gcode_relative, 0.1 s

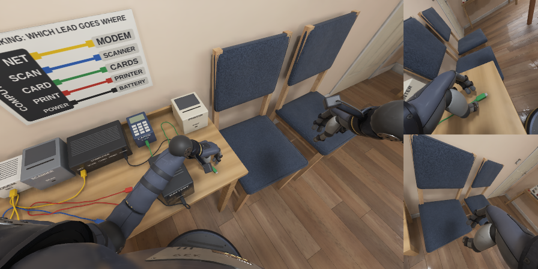R 483 -294 258, 4 13 -99, 96 -27 0, 28, tips 15 25 125, 24 68 125, 6 69 125, -10 40 66, -21 39 59. L 438 17 43, -9 -11 -99, -77 64 0, 25, tips 15 -27 124, 24 -67 125, 6 -67 125, -10 -40 66, -21 -39 60. Base. Head 9 54. Camera 122 11 685, 57 9 -81, 15 -99 0

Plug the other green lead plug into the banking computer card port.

T1 G91 G1 X0.0 Y0.0 Z0.0 A0.0 B0.0 C0.0 S28.7
T2 G91 G1 X-1.9 Y-1.7 Z-6.9 A0.0 B0.0 C0.0 S25.7
